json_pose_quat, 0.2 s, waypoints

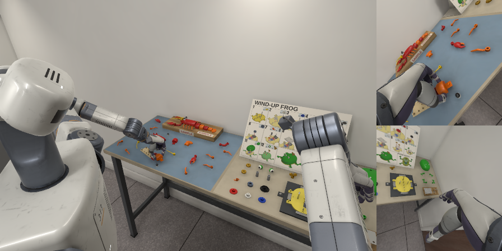R 633 -129 289, 0 0 -100, 100 0 0, 96, tips 15 -12 123, 21 106 124, 4 106 125, -13 107 122, -28 104 102. L 322 521 32, 0 0 -100, -91 -42 0, 18, tips 15 -24 124, 15 -69 125, 6 -45 64, -10 -42 57, -22 -41 52. Base. Camera 228 -386 685, 24 85 -48, 96 -29 -3
{"right": {"position": [0.633, -0.129, 0.289], "rotation": [0.000, -0.707, -0.707, 0.000], "gripper": 0.096, "thumb": [0.015, -0.012, 0.123], "index": [0.021, 0.106, 0.124], "middle": [0.004, 0.106, 0.125], "ring": [-0.013, 0.107, 0.122], "little": [-0.028, 0.104, 0.102]}, "left": {"position": [0.322, 0.521, 0.032], "rotation": [0.000, -0.842, 0.540, -0.001], "gripper": 0.018, "thumb": [0.015, -0.024, 0.124], "index": [0.015, -0.069, 0.125], "middle": [0.006, -0.045, 0.064], "ring": [-0.010, -0.042, 0.057], "little": [-0.022, -0.041, 0.052]}, "base": [0.000, 0.000, 0.000]}

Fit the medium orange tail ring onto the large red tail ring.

{"left": {"position": [0.319, 0.524, 0.028], "rotation": [0.002, -0.853, 0.522, -0.001], "gripper": 0.004, "thumb": [0.015, -0.031, 0.123], "index": [0.016, -0.063, 0.124], "middle": [0.007, -0.045, 0.064], "ring": [-0.011, -0.042, 0.057], "little": [-0.021, -0.040, 0.053]}}
